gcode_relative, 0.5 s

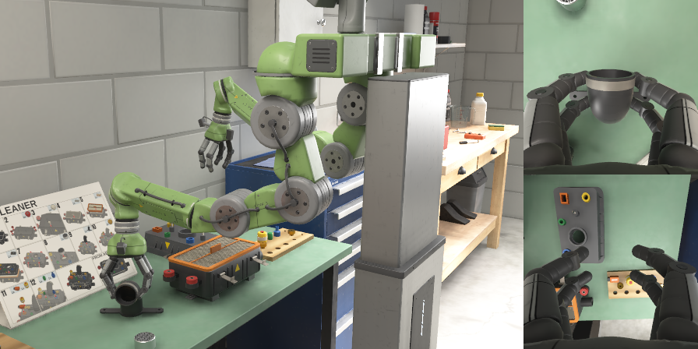R 643 -257 1060, 21 0 -98, -1 -100 0, 53, tips 18 -34 146, 18 35 147, -18 34 146, -18 -34 146. L 471 302 856, -11 15 -98, 82 58 0, 46, tips 18 30 145, 18 -32 146, -18 -31 146, -18 31 146. Base. Camera -584 1255 1480, 55 -80 -23, -82 -57 1

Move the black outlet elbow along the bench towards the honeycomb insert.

T1 G91 G1 X-0.3 Y-0.1 Z0.2 A0.0 B0.0 C0.0 S52.6
T2 G91 G1 X-0.1 Y0.4 Z-5.7 A-0.2 B0.0 C0.0 S39.9
T2 M100 (thumb) 0.0 39.4 19.1
T2 M100 (index) 0.0 -55.2 31.7
T2 M100 (middle) 0.0 -54.2 31.5
T2 M100 (ring) 0.0 53.5 31.4
